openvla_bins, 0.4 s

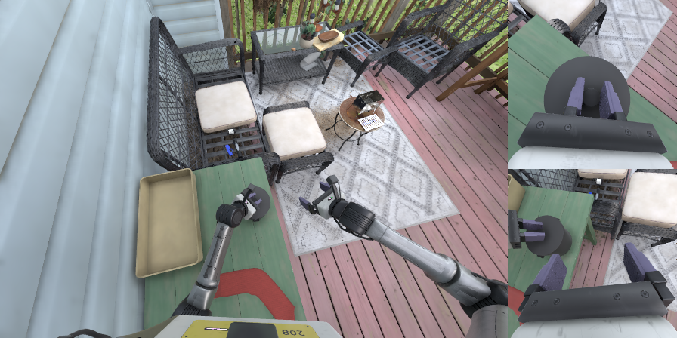R 225 96 646, -42 -28 86, 82 -53 23, 94. L 4 138 757, 54 -17 83, 68 67 -30, 27. Base. Camera 874, 0 -40 -92

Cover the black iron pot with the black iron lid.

128 128 128 128 128 128 254 128 128 128 128 128 128 112 128 128 128
